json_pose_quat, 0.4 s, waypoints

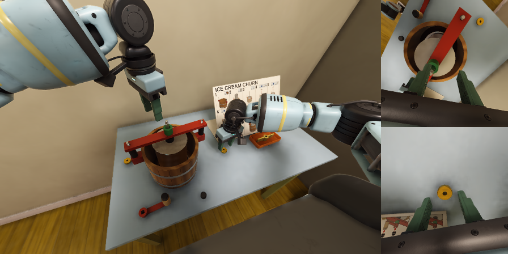R 503 -296 49, 0 -1 -100, -18 98 -1, 49. L 517 -9 313, 0 0 -100, 91 42 0, 48. Base. Head -18 45. Camera 200 -25 547, 67 -21 -71, -30 -95 0
{"right": {"position": [0.503, -0.296, 0.049], "rotation": [0.001, 0.089, -0.996, 0.004], "gripper": 0.049}, "left": {"position": [0.517, -0.009, 0.313], "rotation": [0.002, 0.537, 0.844, 0.001], "gripper": 0.048}, "base": [0.000, 0.000, 0.000], "head": [-0.306, 0.785]}

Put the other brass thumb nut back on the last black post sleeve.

{"right": {"rotation": [0.002, 0.089, -0.996, 0.004]}, "left": {"position": [0.545, 0.063, 0.264], "rotation": [0.002, 0.170, 0.985, 0.002]}}
